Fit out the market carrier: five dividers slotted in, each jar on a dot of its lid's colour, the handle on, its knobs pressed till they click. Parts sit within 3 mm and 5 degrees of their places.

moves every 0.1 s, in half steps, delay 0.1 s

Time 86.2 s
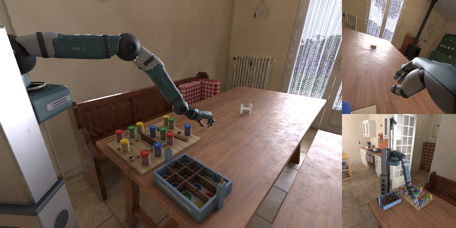C523 R548613468521589541597475506016t515531624i524562625m506562626e460506416

B452498554
R498500501 B444497560
B438496567
B433496573
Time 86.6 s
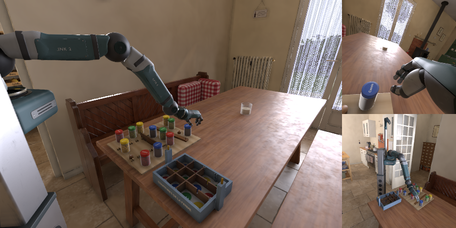C523 R530612472514589544595475520016t515531624i524562625m506562626e451506407

B431495574
B429495576
B430495575
R500500500 B432496571
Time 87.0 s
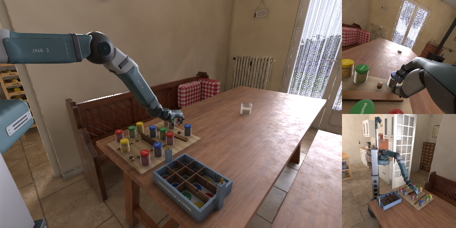C523 R503612473504588546588475541016t515531624i524562625m506562626e440506393

B437496568
B442496563
B449497556
B456497546
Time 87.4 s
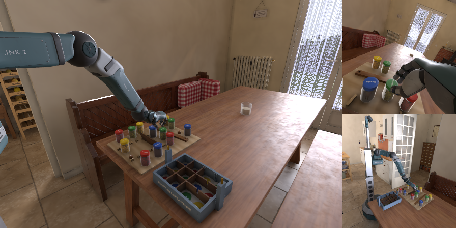C523 R479612468495588546578475558016t515531624i524562625m506562626e434506377

R503500501 B466498536
R501502502 B476499525
R501502502 B486499513
R501502502
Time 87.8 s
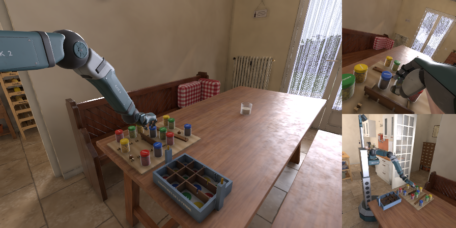C523 R467612462489588546571474566016t515531624i524562625m506562626e432506367

hold
R500500500
hold
hold
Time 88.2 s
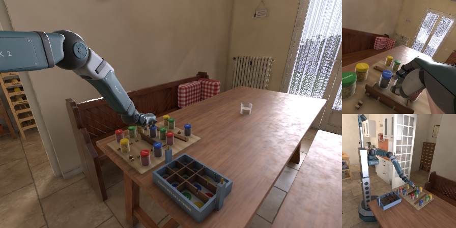C523 R467612462489589545570475566016t515531624i524562625m506562626e433506366

hold
hold
R498510501 B500500500
R498520501
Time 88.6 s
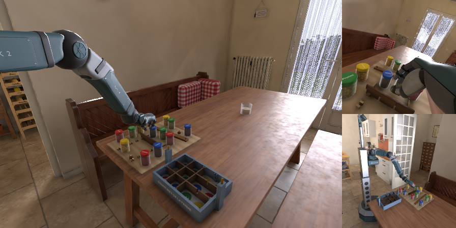C523 R467612462489588545570475566016t515531624i524562625m506562626e432506367

R498534501
R499542503
R497550504
R497550504502500499500
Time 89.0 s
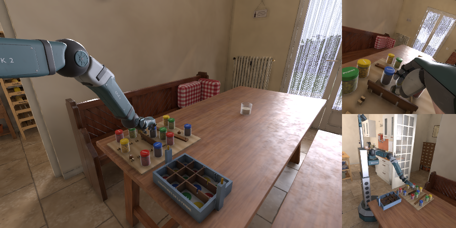C523 R466619462489589545570475567016t515531624i524562625m506562626e432512367

R498546501
R502540499
R502530499
R502520499
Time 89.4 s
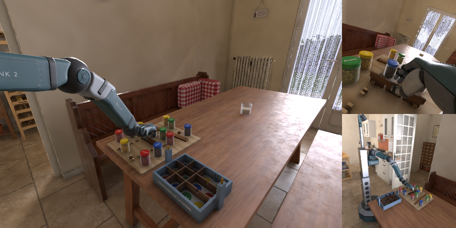C523 R466628463489588546570474567016t515531624i524562625m506562626e431523366

R500510500
R500502500
hold
Rt500504500i500495500m500494499
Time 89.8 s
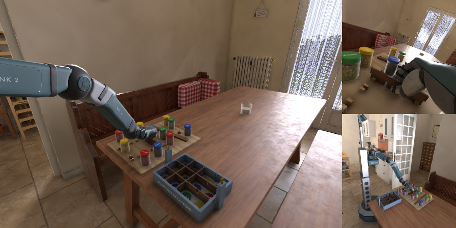C523 R466631463489588546570474566016t515531624i524562625m506562626e431527365

hold
Rt500504500i500495500
Rt500504500i500495500m500496500
Rt500504500i500495500m501496500
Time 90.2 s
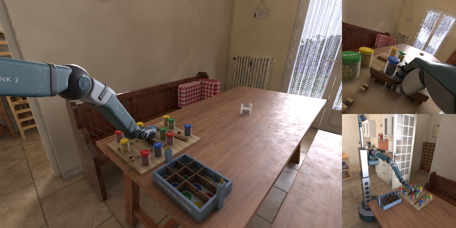C523 R466631463489588546570474566007t515535624i524557625m506556625e431527365

Rt500504500i500494500
Ri499500499m500501500
Rt500504498i499497498m499498499
Rt501509497i498495498m499496498
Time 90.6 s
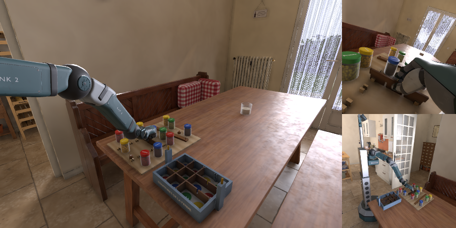C523 R466631463489588546570474566003t516537625i524555626m507555625e431527365

Rt501512495i498492497m499493497
Rt501511496m500494497
Rt501511496i498492497
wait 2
R499488498
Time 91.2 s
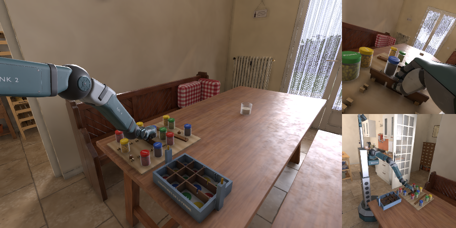C523 R466631463489588546570474566000t516539624i524555625m507554625e431527365

R501474497
R506452495500502500500
R518438487499504503500
R545444470496512506500
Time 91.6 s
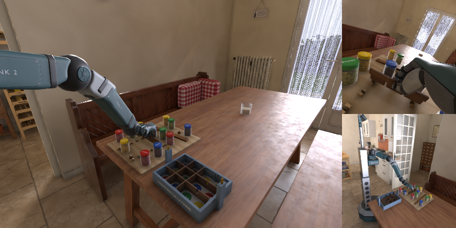C523 R467624462489588546571474566000t516539624i524554625m507554625e432521366

R572460451494518510500
R585474436493522512500
R587478430493522512500
R583482428493522512500
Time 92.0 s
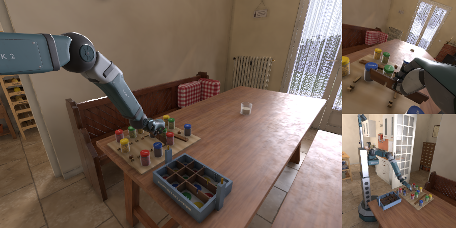C523 R482617451489589544580482557000t516539624i524554625m507554625e439507363

R582480426493524512500
R580480422493524512500
R579480419494524512500
R575482416494524512500
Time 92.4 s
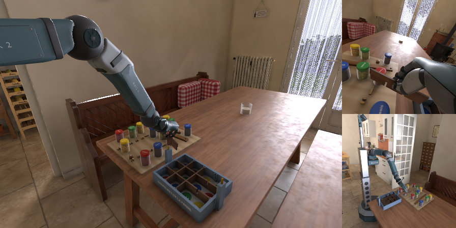C523 R498613436488590542590492543000t516539624i524554625m507554625e448499357

R574480412495524513500
R571480411495526513500
R566480409495526513500
R562480407495526513500
